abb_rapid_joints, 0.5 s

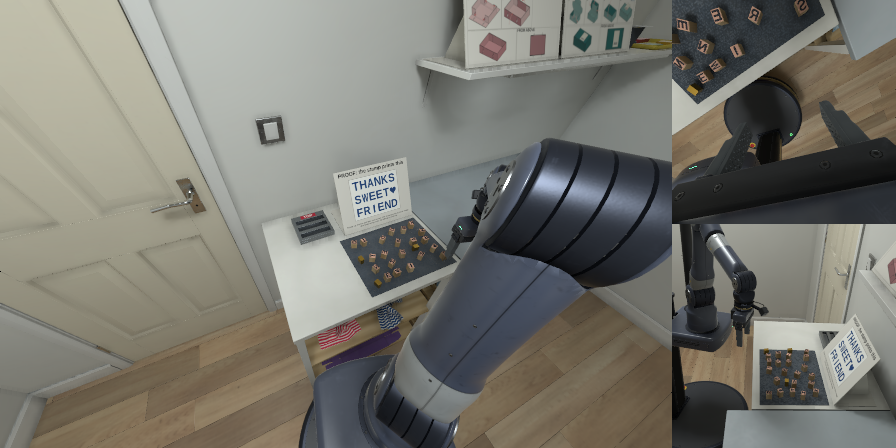R joints 44 19 92 0 69 -42, 346 -273 211, 0 0 -100, -2 -100 0, 82. Torso joints 475. Base. Camera 21 140 702, 70 -11 -70, -16 -99 0
MoveAbsJ [43.5,19.2,91.6,-0.3,69.2,-42.2], vmax, fine, tool0;
g_MoveTo 82.3;
Set_torso [475.1];
Set_base [0.0,0.0,0.0];

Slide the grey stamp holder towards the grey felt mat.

MoveAbsJ [22.9,24.5,91.6,0.4,63.6,-6.2], vmax, fine, tool0;
g_MoveTo 31.3;
Set_base [0.1,-0.1,0.0];
